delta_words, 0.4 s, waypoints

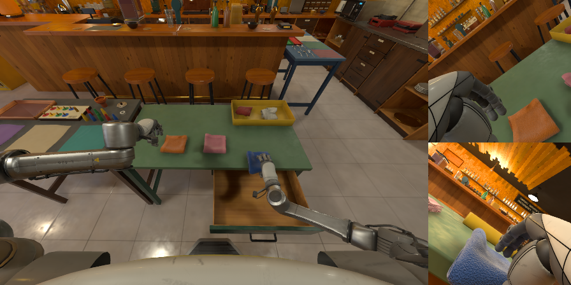R 255 697 419, 0 73 68, 1 -68 73, 64, tips 12 11 134, 25 91 136, 7 92 135, -11 91 131. L -254 483 428, 1 98 18, -1 18 -98, 42, tips 14 -22 134, 25 -79 135, 7 -80 135, -11 -80 131. Base. Head 0 50. Camera 1516, 0 77 64, 100 0 0

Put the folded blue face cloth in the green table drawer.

R up 1 tipaway 0 close 5t500503500i500497500m500497500r500497500 L right 0 open 1t500500500i500499500m500501500
